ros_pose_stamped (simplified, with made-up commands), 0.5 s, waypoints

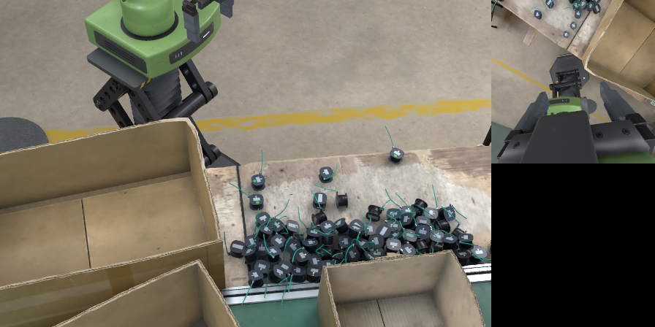R 331 -100 1238, 0 0 -100, 0 -100 0, 94. Camera 1098 -914 2148, -40 48 -78, 77 63 0
pose: {position: {x: 0.3314, y: -0.1002, z: 1.2384}, orientation: {x: 1.000, y: 0.000, z: 0.000, w: 0.000}}
gripper: {position: 0.0940}

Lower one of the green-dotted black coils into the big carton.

pose: {position: {x: 0.3422, y: -0.0984, z: 1.2086}, orientation: {x: 1.000, y: 0.000, z: 0.000, w: 0.000}}
gripper: {position: 0.0600}
